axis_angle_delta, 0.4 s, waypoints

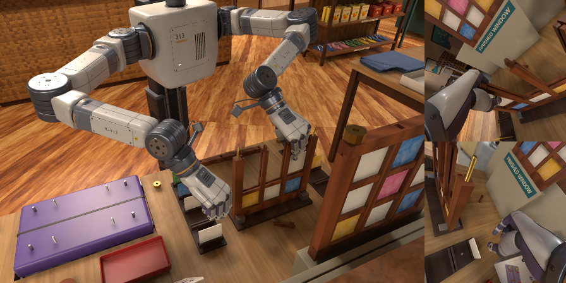R 641 -298 152, 0 0 -100, 91 42 0, 9, tips 15 29 125, 15 64 126, 6 43 74, -10 40 66, -22 40 59. L 647 -24 190, 17 23 -96, -98 13 -14, 0, tips 15 -39 124, 17 -52 126, 6 -45 62, -10 -42 56, -22 -41 51. Base. Camera 1019 -579 719, -64 48 -60, 61 79 -3

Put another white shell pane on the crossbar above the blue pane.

right position: 0.0 0.0 0.0; gripper: 0.9; thumb: 0.0 0.0 0.0; index: 0.0 -0.1 0.0; middle: 0.0 0.0 0.0; ring: 0.0 0.0 -0.1; little: 0.0 0.0 0.0
left position: 0.0 0.0 0.0; gripper: 0.6; thumb: 0.0 0.8 0.0; index: -0.1 -0.9 0.0; middle: 0.0 0.3 0.4; ring: 0.0 0.3 0.3; little: 0.1 0.2 0.5
base: 0.0 0.0 0.0
